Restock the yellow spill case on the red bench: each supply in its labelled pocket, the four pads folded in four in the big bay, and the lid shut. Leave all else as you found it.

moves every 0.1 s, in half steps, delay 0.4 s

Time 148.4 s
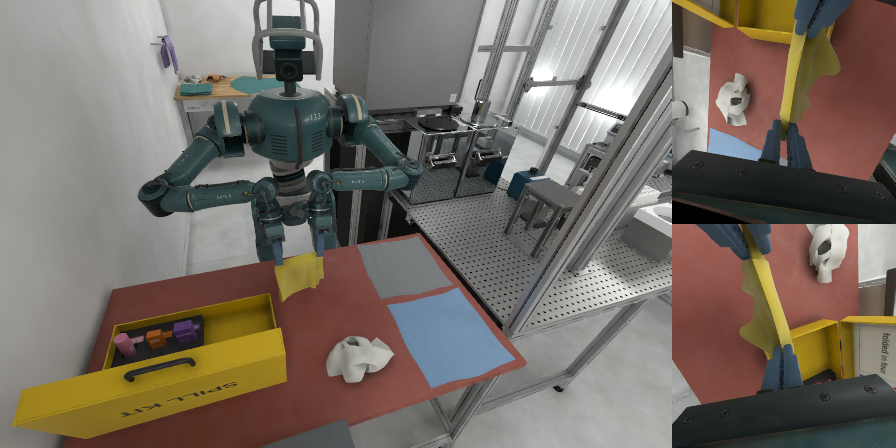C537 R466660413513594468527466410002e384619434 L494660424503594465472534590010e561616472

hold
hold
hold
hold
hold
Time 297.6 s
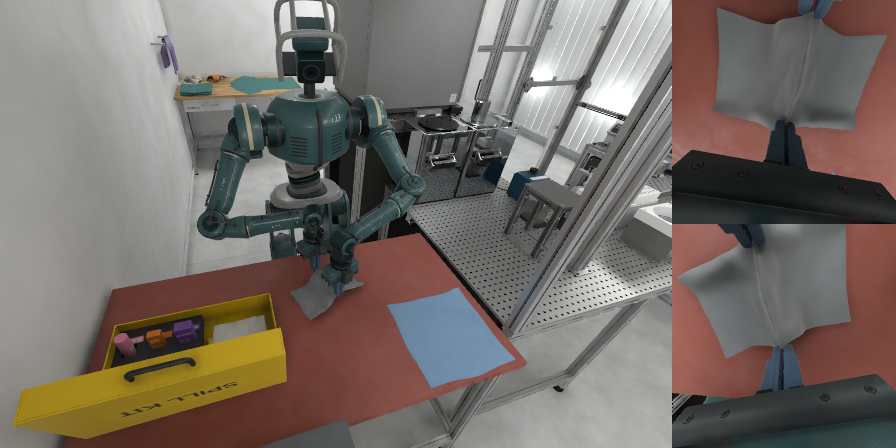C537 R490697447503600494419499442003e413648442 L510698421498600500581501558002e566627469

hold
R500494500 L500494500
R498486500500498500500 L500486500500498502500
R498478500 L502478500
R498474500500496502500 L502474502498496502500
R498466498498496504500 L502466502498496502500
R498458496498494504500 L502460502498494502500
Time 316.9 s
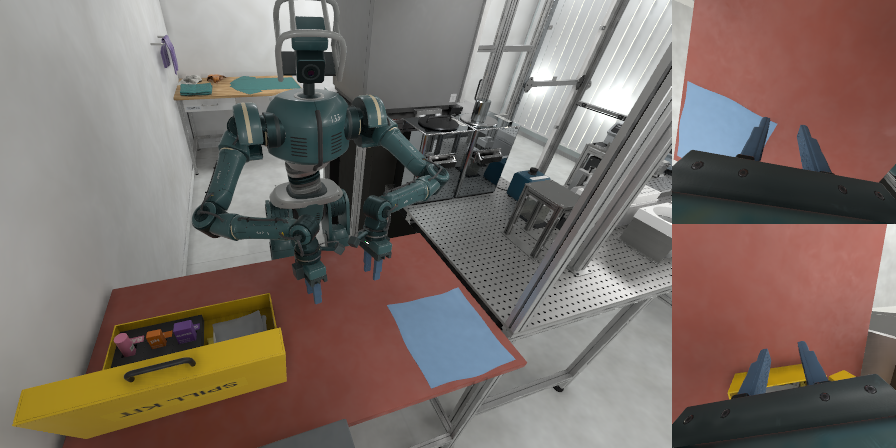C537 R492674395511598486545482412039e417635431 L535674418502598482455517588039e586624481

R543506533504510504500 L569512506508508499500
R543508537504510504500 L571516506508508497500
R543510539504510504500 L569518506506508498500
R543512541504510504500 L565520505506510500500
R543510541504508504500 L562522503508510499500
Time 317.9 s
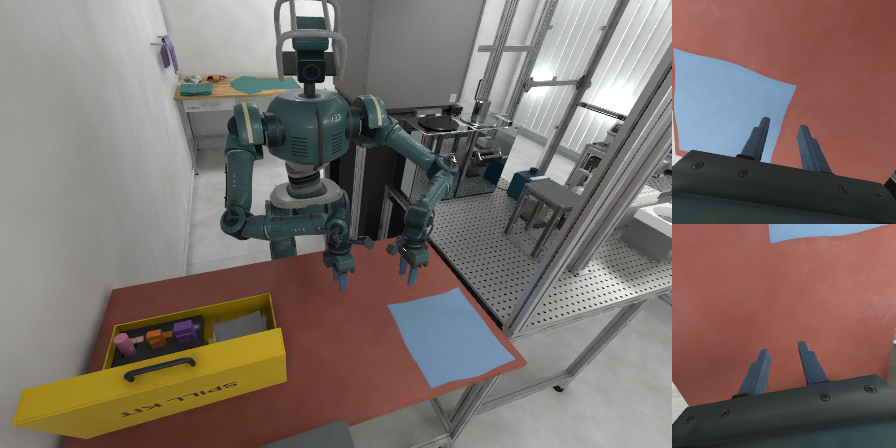C537 R511678411504600491533491406039e436638432 L564681421501600492467508594039e597622491

R540518549506500502500 L544536496504500500500
R542518553504500502500 L540540495504500500500
R540518553504500502500 L538544495
R534518549504500502500 L532540493502500502500
R527516540504500500500 L524534494
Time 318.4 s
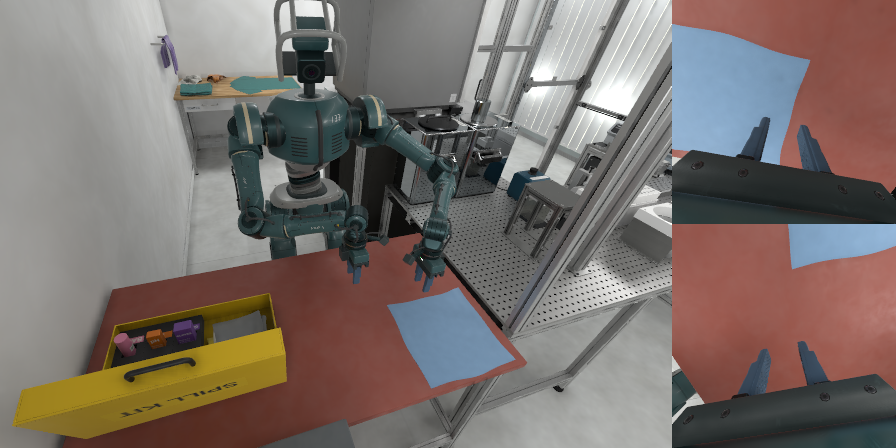C537 R522681423502600496529496404039e447641436 L577688420501600497471503596039e598623493

R521512530 L516526495502500500500
R514508519502500500500 L510518497
R507504509 L504508498
hold
hold
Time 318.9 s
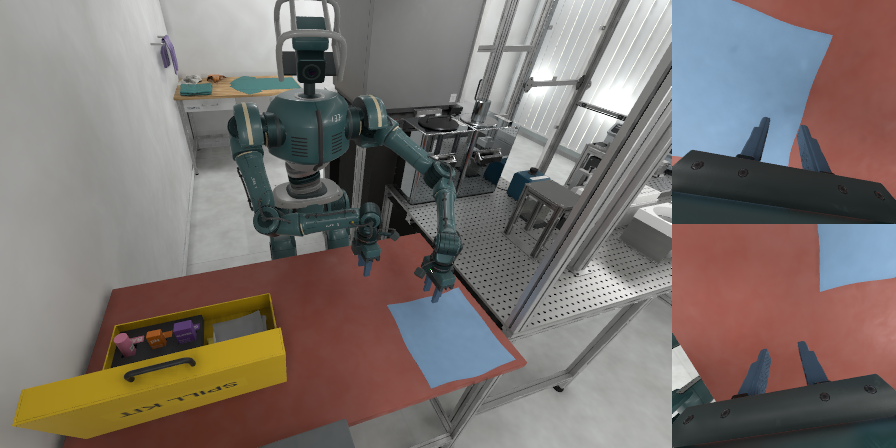C537 R531686435501600499529499404039e456643441 L585699419500600500471500596039e595626492

hold
R500500500
hold
L502500500
hold
L502500500
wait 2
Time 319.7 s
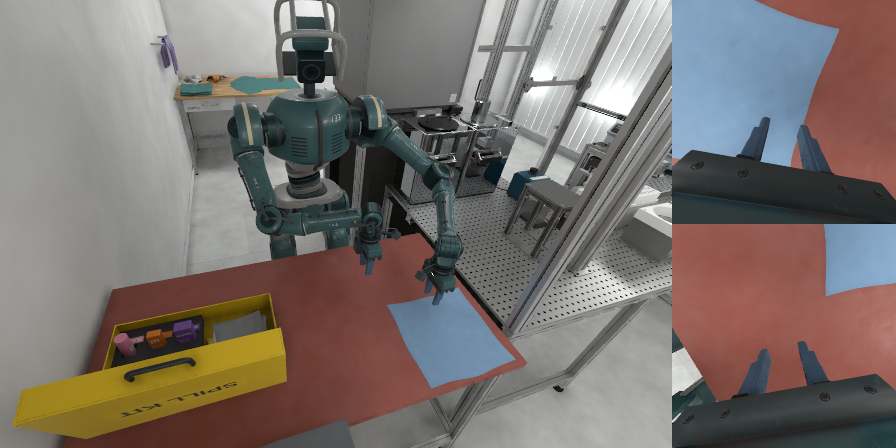C537 R532687437501600500529500404039e458644442 L586700419500600500471500596039e594627491

L502508498
L502516496
L502524494
L502526494
L502526494
L502522496
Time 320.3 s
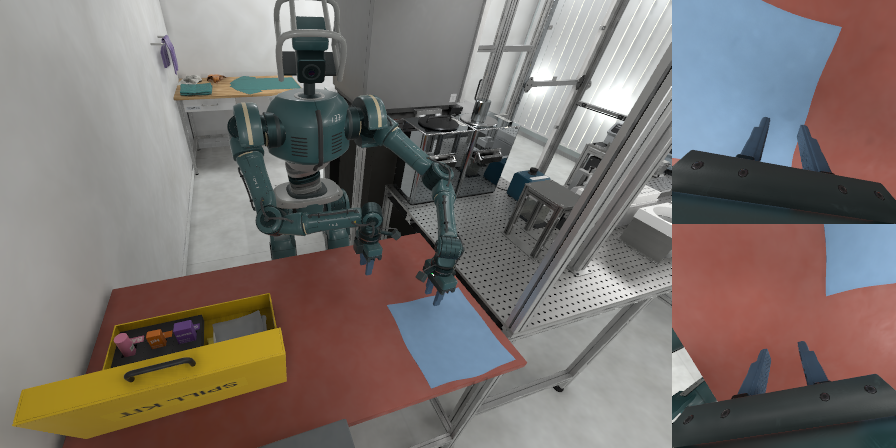C537 R532687437501600500529500404039e458644442 L587701418500600500471500596039e594627491

L500518498
L500514498
L500512498
L500510500
L500506500
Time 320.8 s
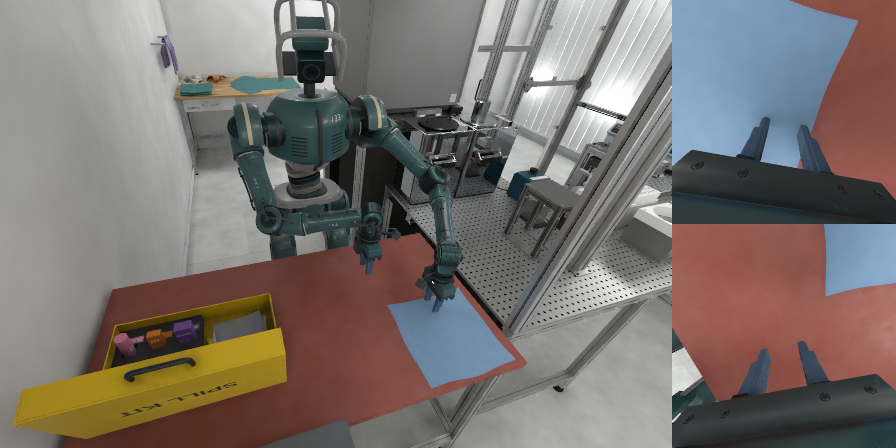C537 R532687437501600500529500404039e458644442 L587707417500600500471500596039e590630488

L500502500
hold
hold
L500502502
Le504494500
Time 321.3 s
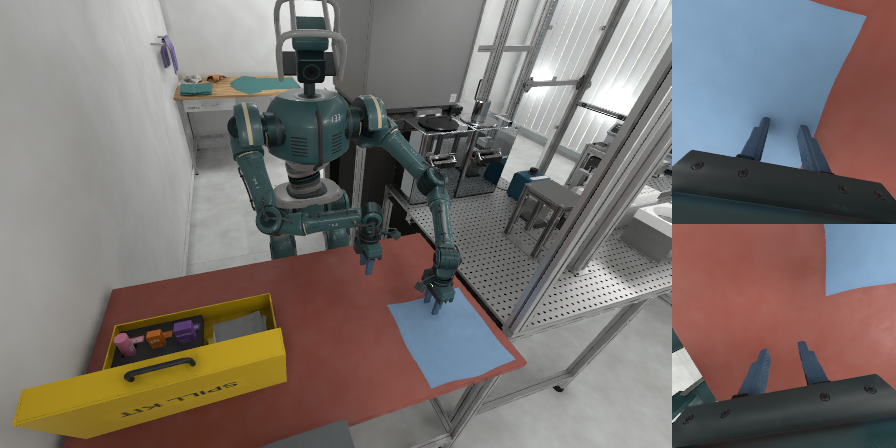C537 R532687437501600500529500404039e458644442 L587710417500600500471500596039e589631488

L497502508
L495502514
L494502525
L491502535
L486502545
L484502551
L484502555
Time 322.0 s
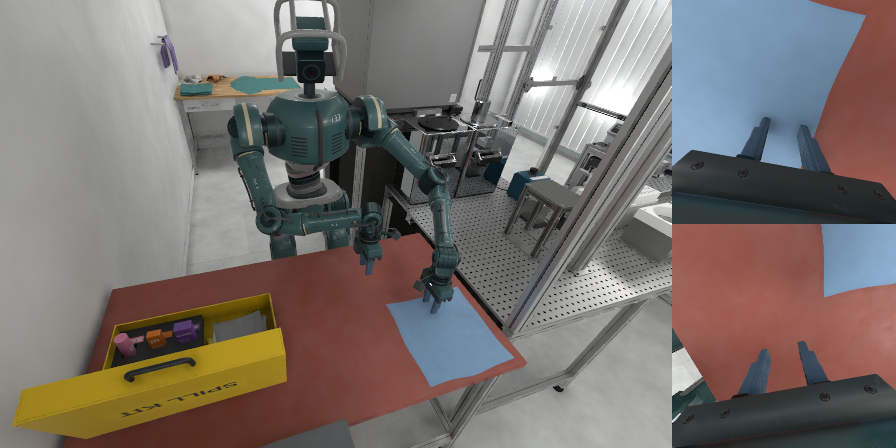C537 R532687437501600500529500404039e458644442 L586710418500600500471500596039e591630489

L483504558
L483504558
L483504558
L483504560
L483504560
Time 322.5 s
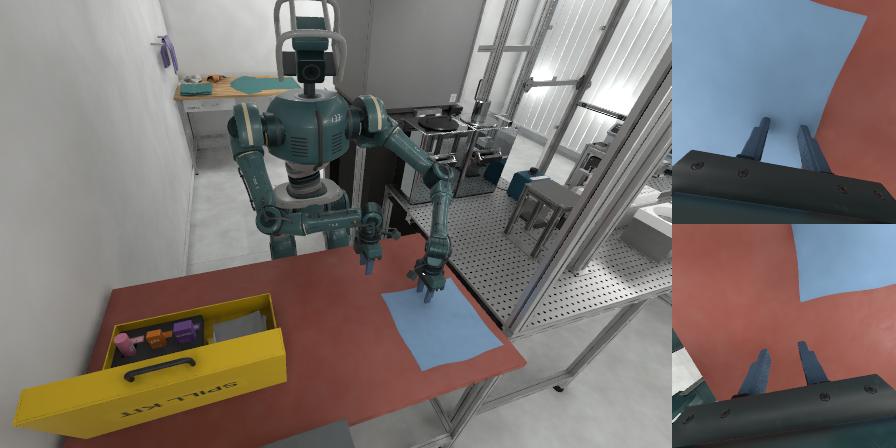C537 R532687437501600500529500404039e458644442 L583710430501600500471500596039e598631499

L483504558
L481504558e517488537
L483504558
L483504558
L483504558
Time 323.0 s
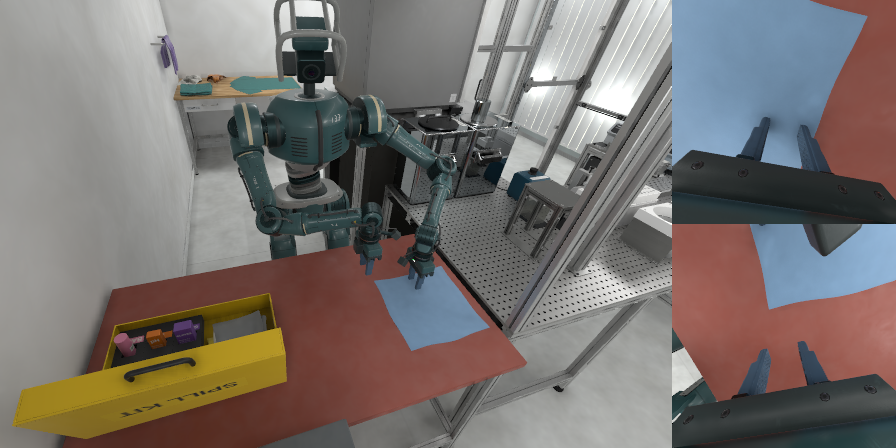C537 R532687437501600500529500404039e458644442 L578710445501600500471500596039e604630511

L483504560
L483504558
L484504555
L486506547
L489506539
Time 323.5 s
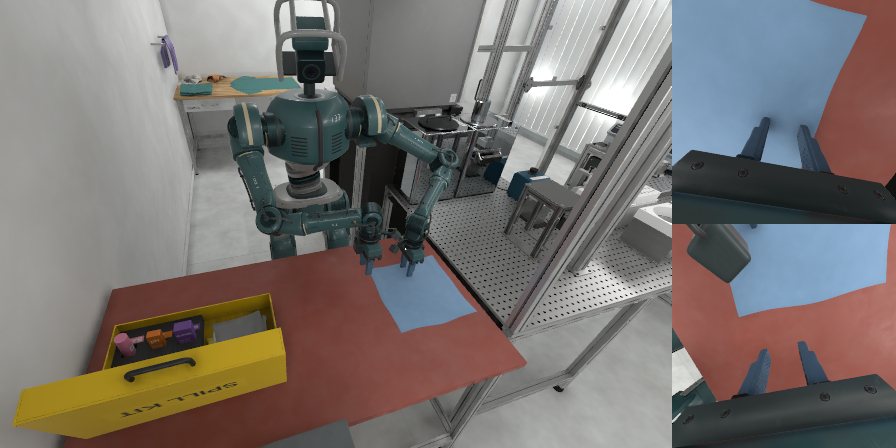C537 R532687437501600500529500404039e458644442 L574710460500600500471500596039e607627521

L492506529
L494506521
hold
L500506504
hold
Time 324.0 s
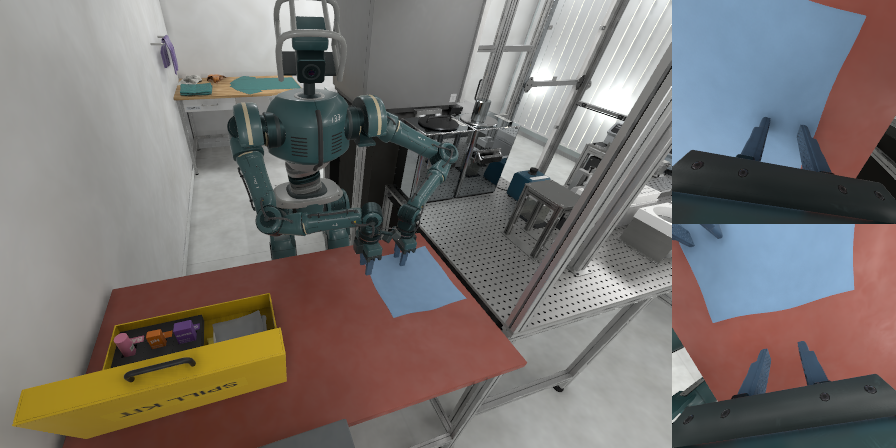C537 R532687437501600500529500404039e458644442 L570710473500600500471500596039e609625529

hold
R502502502 L504496500
R506504504 L506486500
R511510507 L516474495
R515512509 L527466490
R517514509 L541468485
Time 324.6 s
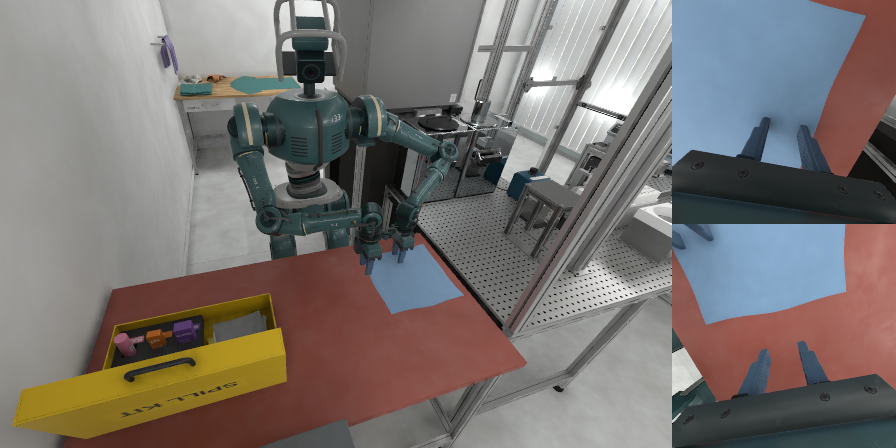C537 R532687437501600500529500404039e458644442 L569710476500600500471500596039e610624531

R517516509 L551474484
R517516509 L557478481
R517516511 L559478479
R517516511 L557482479
R517516511 L558484477
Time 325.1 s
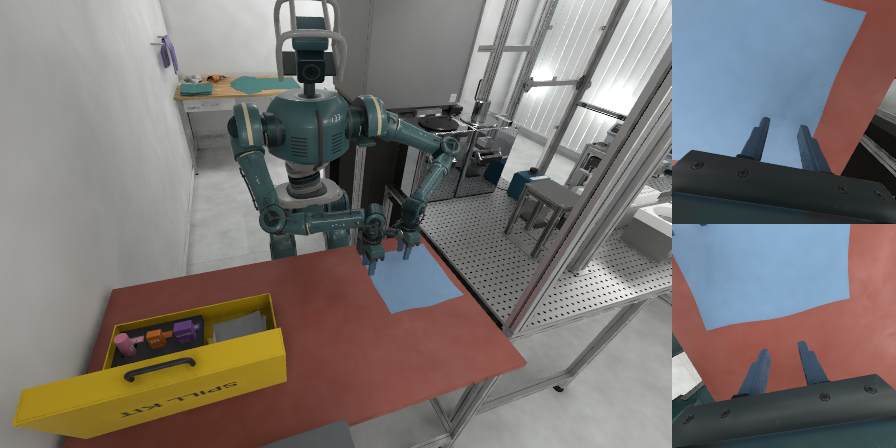C537 R535689439501600500529500404039e460644444 L574703475500600500471500596039e611620533

R517514509 L561490479
R517514509 L560494477
R517514511 L558496477
R515514509 L553498480
R513512507 L541498485
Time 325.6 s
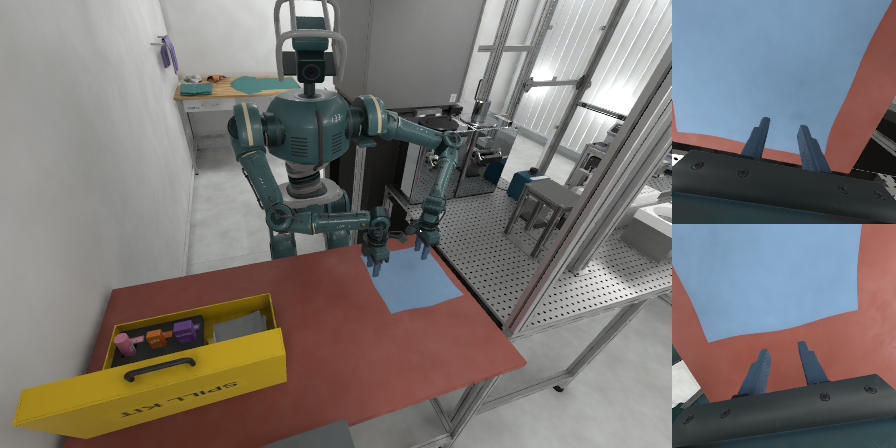C537 R540693441500600500529500404039e464644447 L589698469500600500471500596039e613616535

R508508503 L527498490
L512500495
hold
hold
R500500500 L500500500
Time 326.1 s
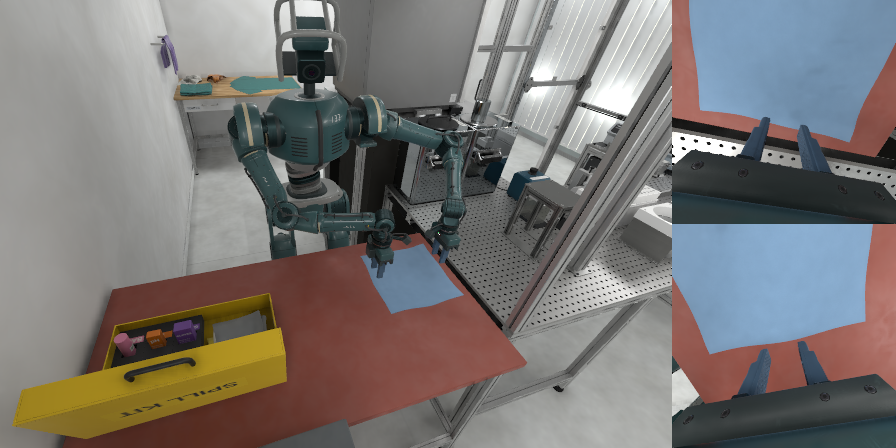C537 R544697443500600500529500404039e468644450 L604697464500600500471500596039e613615533

R500502502 L500502500
R500512502 L500512502
R500524502 L500524504
R500532502500498500500 L500534506500498500500
R500536502 L500538506
R500534502500498500500 L500534506500498500500
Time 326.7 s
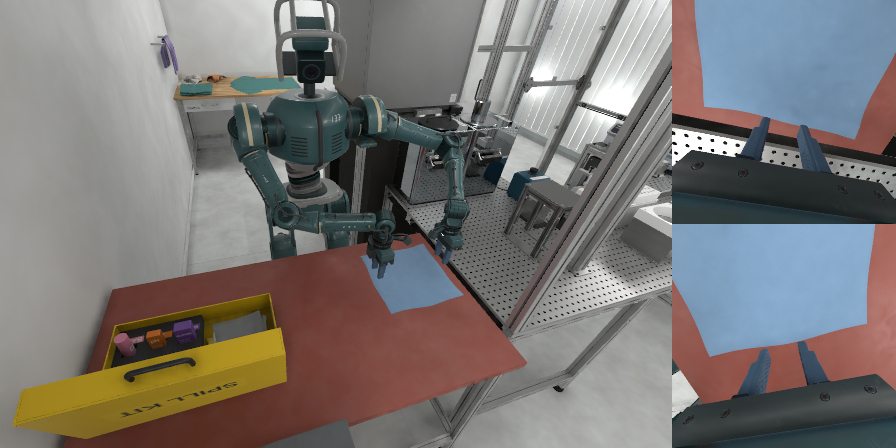C537 R544698444501600500529500404039e469644450 L605697463500600500471500596039e613615533

R500530502 L500530506
R500524502 L498522504
R500516500 L498516500e499500492
R500512500 L500512498
R500510500 L502510500
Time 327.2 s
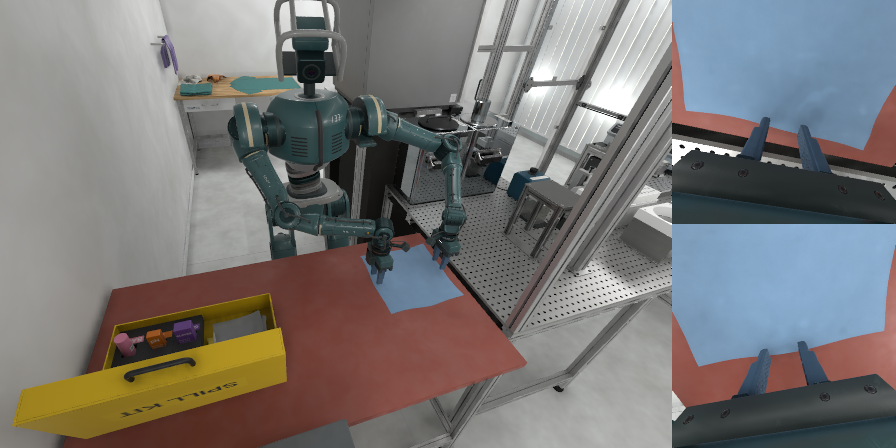C537 R544706444500600500531500405039e469646452 L605706465500600500470500595039e612618532

hold
L500502500
hold
hold
hold
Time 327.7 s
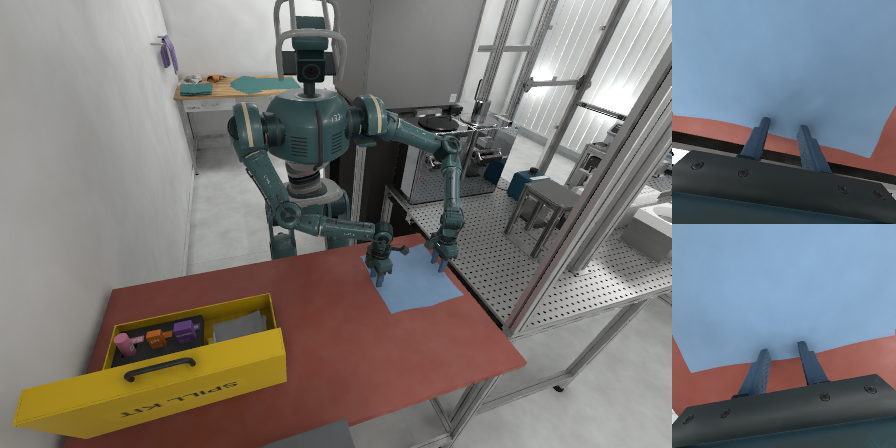C537 R544709444501600500531500405039e470646453 L605710465500600500470500595039e612619530

R500504500500500500490 L500502500500500500490
R500504500500500500490 L500502500500500500490
R500504500500500500490 L500502500500500500490
R500504498500500500490 L502502498500500500490
R500504498500500500490 L502502498500500500490
R498504498498500500490 L500502500500500500490
R498504500498500500492 L500502500500500500491
L502502500500500500495
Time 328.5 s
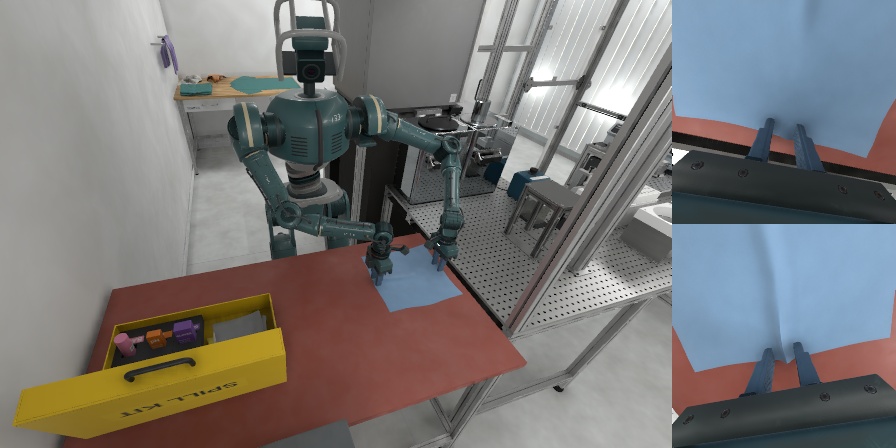C537 R544709445501600501531500405025e470646454 L605710465500600500470500595028e612619530

R498504498500500502495 L502502500500500500495
hold
hold
hold
hold
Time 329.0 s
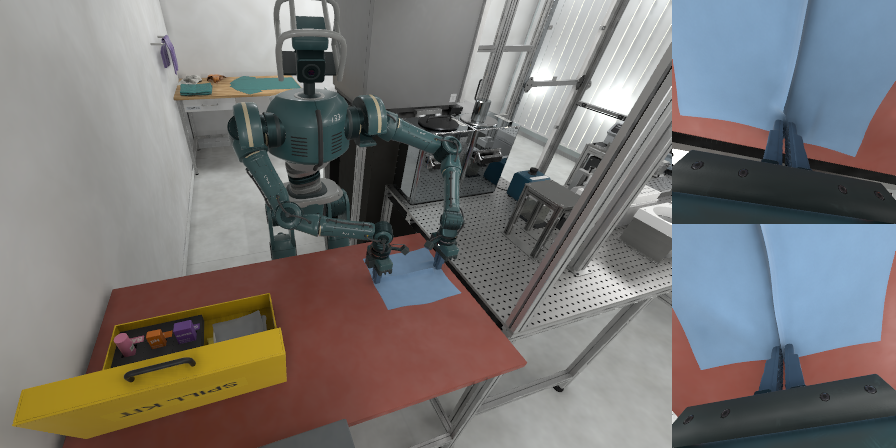C537 R544709445501600500531499405005e470646454 L605710465500600500470500595003e611619530

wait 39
R498502500 L500500500
R498498500 L500496500
R498496500 L502492500
R498490498 L502488500
R498484498 L500482500
R498476498 L500474500
R498468498 L500466500
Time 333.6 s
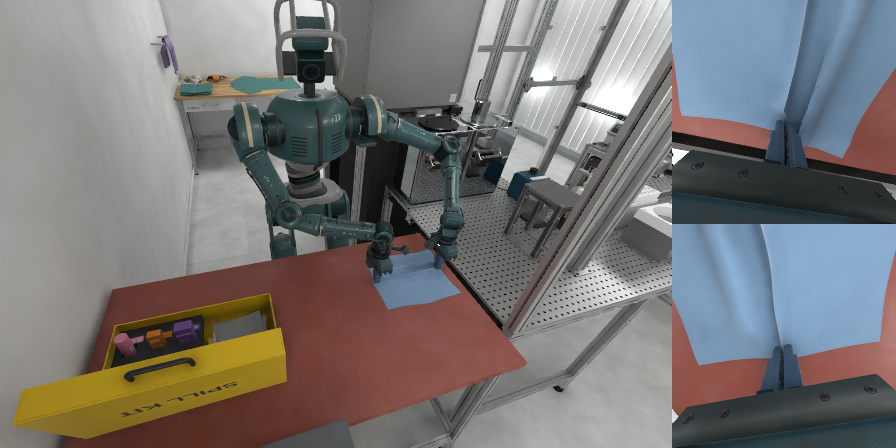C537 R544709445500600500531500405003e470646454 L605710465500600500470500595003e612619530

R498460498 L498458500
R496452498 L496448502500498500500
R494444500 L496440500
R494436498 L494432500
R492436499500498500500 L492430503
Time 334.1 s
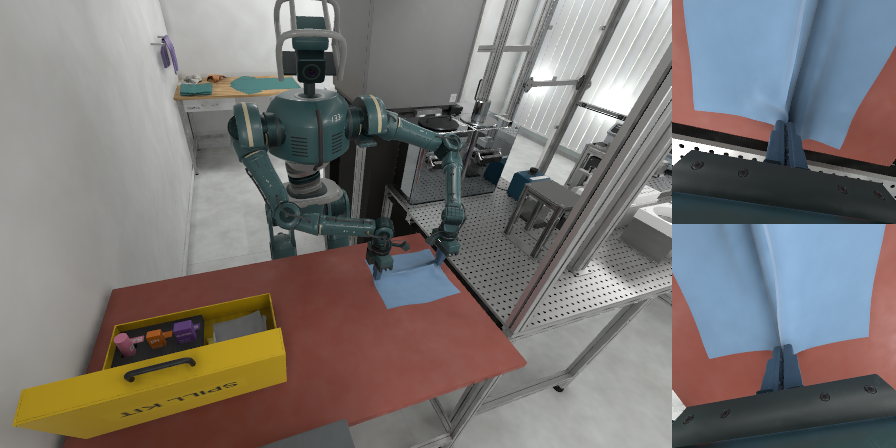C537 R544704444501600500531500405003e469645452 L605704465500600500470500595003e612617532

R492436499e496480476 L490428503500498500500
R490436497e495470468 L486432501
R482440495502498502500e489462461 L474440502502496500500
R469448494502496502500e476460454 L460450503
R455458494502496502500e462460449 L446462502502494502500
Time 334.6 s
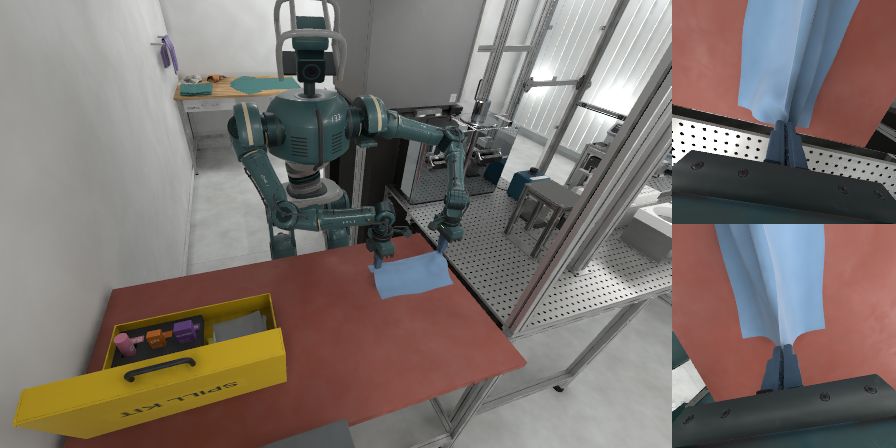C537 R543689444501600500532500405003e468642448 L603688465500600500469500595003e614611536

R445468492502494502500e452462450 L436472501504494502500
R441480493504494502500e444470456 L430484502504494502500
R437488491504494502500e441482467 L428494502502494502500
R433494489504492502500e437482469 L426500504502492502500
R433500489502492502500e436484473 L426500504502494502500
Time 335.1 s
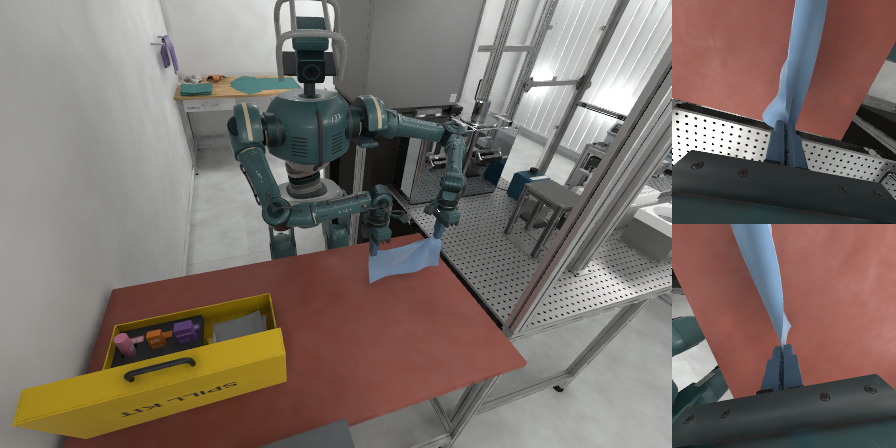C537 R536674443500600500534500406003e462633437 L595673466500600501465499594003e614607537

R433500489502494502500e436490479 L426500504502494502500
R433500489502494502500 L428500502502492502500
R433500489502492502500 L426500504502492502500
R433502489502492502500 L426500504502494502500
R431500490502492502500 L426500504502494502500
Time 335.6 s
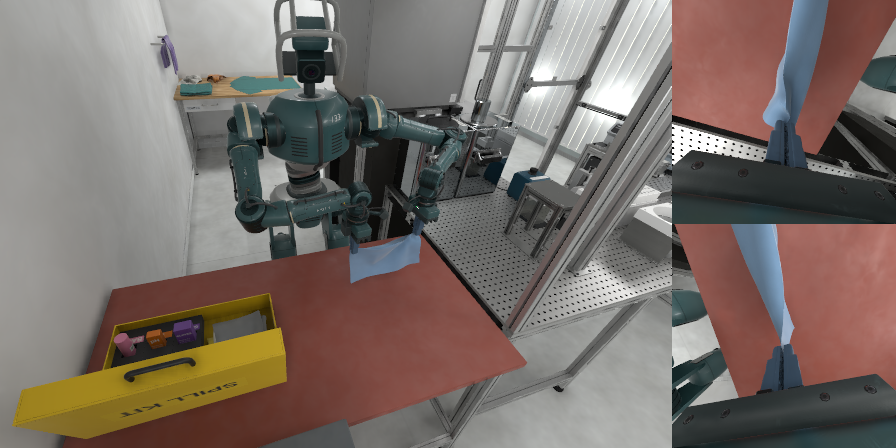C537 R520671440499600502540502408003e446627428 L576671467499600503460497592003e614611530

R433500489502492502500 L426502502502492502500e482520445
R433500489502492502500 L426502504502492502500
R433500489502492502500 L428500504502492502500
R433500487502492502500 L426500504502492502500
R433500489504492502500 L426500504502494502500
